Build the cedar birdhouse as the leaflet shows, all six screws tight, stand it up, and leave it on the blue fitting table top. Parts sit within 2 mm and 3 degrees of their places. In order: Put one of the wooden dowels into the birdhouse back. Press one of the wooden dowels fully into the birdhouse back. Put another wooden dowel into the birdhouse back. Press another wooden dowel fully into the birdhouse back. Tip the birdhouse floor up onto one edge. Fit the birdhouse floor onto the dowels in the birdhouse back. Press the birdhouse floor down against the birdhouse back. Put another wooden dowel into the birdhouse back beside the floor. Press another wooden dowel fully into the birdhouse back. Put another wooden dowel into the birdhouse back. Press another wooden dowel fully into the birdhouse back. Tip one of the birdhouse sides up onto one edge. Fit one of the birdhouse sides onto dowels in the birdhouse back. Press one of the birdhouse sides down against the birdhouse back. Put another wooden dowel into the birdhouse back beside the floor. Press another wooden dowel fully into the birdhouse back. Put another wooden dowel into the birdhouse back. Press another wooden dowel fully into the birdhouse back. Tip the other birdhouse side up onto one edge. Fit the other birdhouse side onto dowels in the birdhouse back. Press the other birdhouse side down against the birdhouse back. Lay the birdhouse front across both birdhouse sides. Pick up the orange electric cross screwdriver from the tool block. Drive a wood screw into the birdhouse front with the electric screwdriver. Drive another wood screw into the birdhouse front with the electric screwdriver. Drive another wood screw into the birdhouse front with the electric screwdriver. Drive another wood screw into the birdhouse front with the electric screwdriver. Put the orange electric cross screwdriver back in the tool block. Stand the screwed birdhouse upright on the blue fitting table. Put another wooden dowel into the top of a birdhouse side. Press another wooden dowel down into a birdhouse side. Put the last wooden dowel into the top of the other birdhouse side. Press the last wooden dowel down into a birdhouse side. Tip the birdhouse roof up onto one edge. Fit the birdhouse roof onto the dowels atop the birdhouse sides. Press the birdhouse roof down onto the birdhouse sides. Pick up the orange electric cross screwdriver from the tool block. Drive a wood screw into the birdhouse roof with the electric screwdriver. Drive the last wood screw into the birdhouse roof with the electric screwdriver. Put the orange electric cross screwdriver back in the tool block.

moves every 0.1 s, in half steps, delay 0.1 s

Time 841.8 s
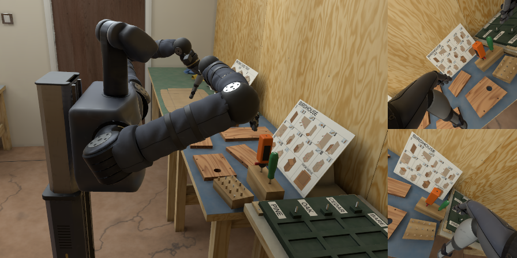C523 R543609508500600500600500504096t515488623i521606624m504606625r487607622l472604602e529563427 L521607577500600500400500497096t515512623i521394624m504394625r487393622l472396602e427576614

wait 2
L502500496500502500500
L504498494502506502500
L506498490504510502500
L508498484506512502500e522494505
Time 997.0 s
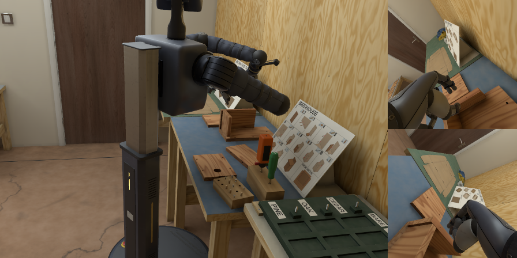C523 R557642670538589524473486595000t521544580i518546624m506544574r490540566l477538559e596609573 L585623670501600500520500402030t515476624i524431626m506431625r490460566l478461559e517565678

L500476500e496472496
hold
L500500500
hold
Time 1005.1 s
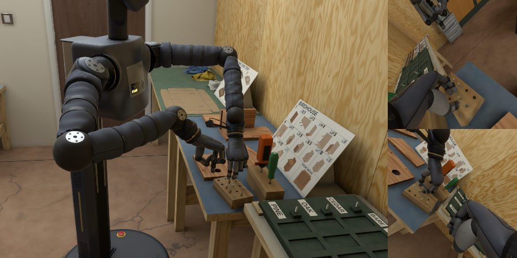C523 R524637480518597485593488535000t521544580i518546624m506544574r490540566l477538559e436595422 L546665522500600500496500600019t515470625i524436625m506436625r490460566l479461559e543571612

hold
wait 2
L500498502
hold
hold
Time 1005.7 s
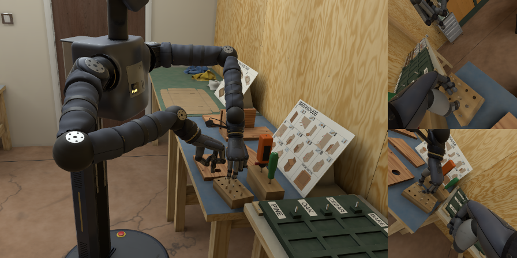C523 R524637480519597485593488535000t521544580i518546624m506544574r490540566l477538559e436595422 L546665522500600500496500600019t515470625i524436625m506436625r490460566l479461559e543571612

hold
L500506500
L500514500e502520504
Re500502500 L500522498e500532506
L500524500e500530502
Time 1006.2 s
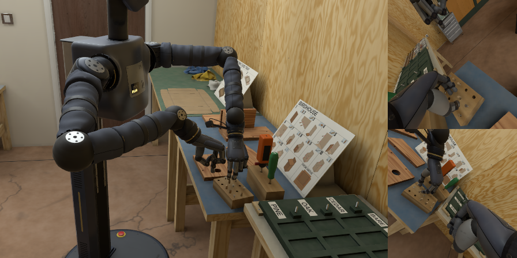C523 R524637480519597485593488535000t521544580i518546624m506544574r490540566l477538559e436596422 L546666522500600500496500600019t515470625i524436625m506436625r490460566l479461559e543573612

Re500496500 L500520500e500522500
L500518500
hold
L498506502
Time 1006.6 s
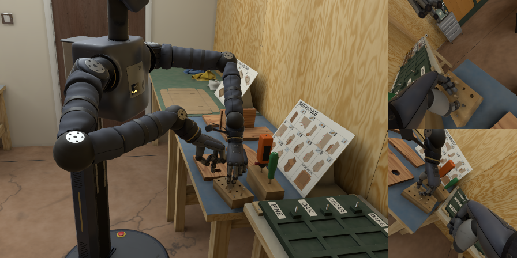C523 R524637480519597485593488535000t521544580i518546624m506544574r490540566l477538559e436595422 L546670522500600500496500600019t515470625i524436625m506436625r490460566l479461559e543578613

hold
Lt500494499i500504500m500503500
Li500505500m500504500
Lt500494500i500505500m500504500
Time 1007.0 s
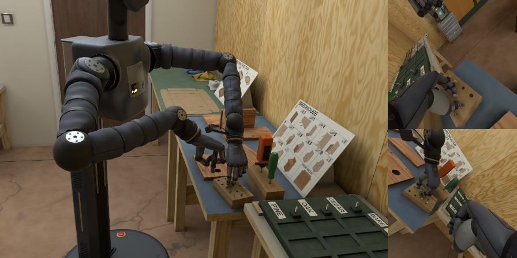C523 R524637480518597485593488535000t521544580i518546624m506544574r490540566l477538559e436595422 L546671522500600500496500600015t515468624i524438625m506437625r490460566l479461559e543578613

Lt500496500i500505500m500504500
Lt500497500i500505500m500504500
Lt500496500i500505500m500504500
Lt500496500i500506500m500504500
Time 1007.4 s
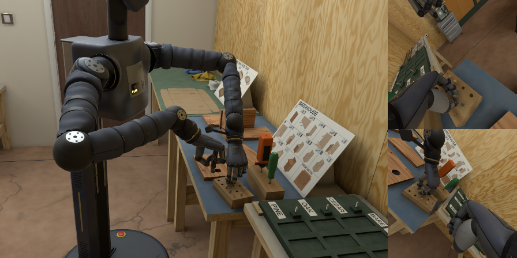C523 R524637480519597485593488535000t521544580i518546624m506544574r490540566l477538559e436595422 L546671522500600500496500600004t515463624i524444626m506443625r490460566l479461559e543578613

Lt500496500m500504500
Lt500501500m500505500
Lt500497499m500501499r500500499
Li499502499r500500498l500500499
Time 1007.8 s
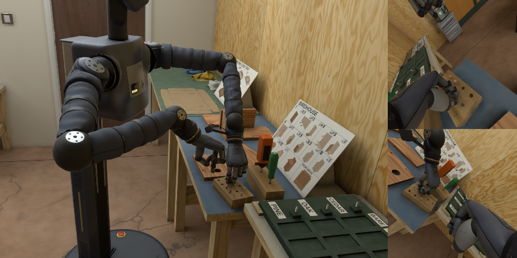C523 R524637480519597485593488535000t521544580i518546624m506544574r490540566l477538559e436595422 L546671522500600500496500600000t515462625i524448626m506447626r490460566l479461559e543578613

L500494500t500494499i499503499m500501499r500500497l500500498
L500486500t500495499
L500476500r500499498l500500498
L500470502
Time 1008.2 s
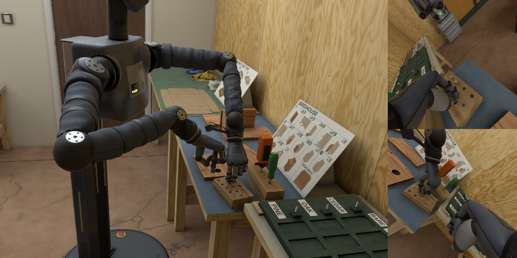C523 R524637480518597485593488535000t521544580i518546624m506544574r490540566l477538559e436595422 L546669522500600500496500600000t515460625i524449626m506445625r490460564l479461557e543578613

L502470514500502500500
L505474528500504500500
L511484552500506500500
L512492570500508500500
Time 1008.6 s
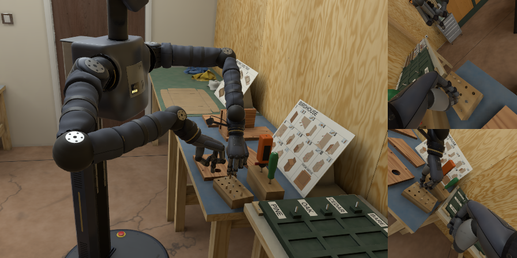C523 R524637480519597485593488535000t521544580i518546624m506544574r490540566l477538559e436595422 L547663526500600500498500600000t515460625i524449626m506445625r490459563l479461557e542574617

L514500582500510502500
L516504588500512502500e476518581
L516506590500512500500e472518577
L516504586500512500500e468518575
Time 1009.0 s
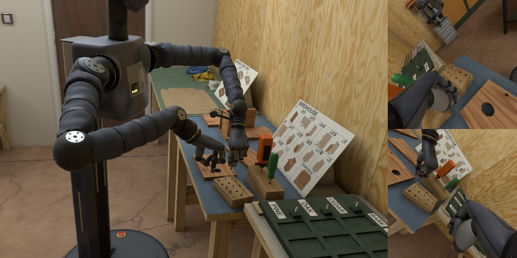C523 R524637481518597485593488535000t521544580i518546624m506544574r490540566l477538559e436595422 L550663544500600499505501600000t515460625i524449626m506445625r490459563l479461557e538576634

L516506588502512500500e466518569
L518506588502512500500e464512565
L518504588500512500500e465512557
L516504586500512500500e463510555
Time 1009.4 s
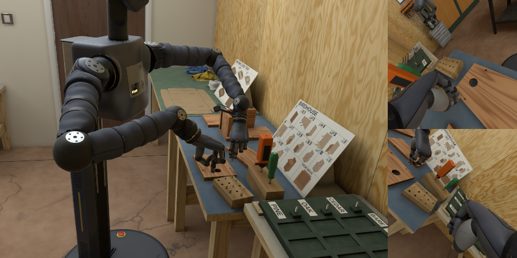C523 R524637480519597485593488535000t521544580i518546624m506544574r490540566l477538559e436595422 L553664563500600500514500599000t515460625i524449626m506445625r490459563l479461557e531580649

L516506588502510500500e467508545
L516506588502510500500e469504539
L518504588500512500500e469500537
L516506588500512502500
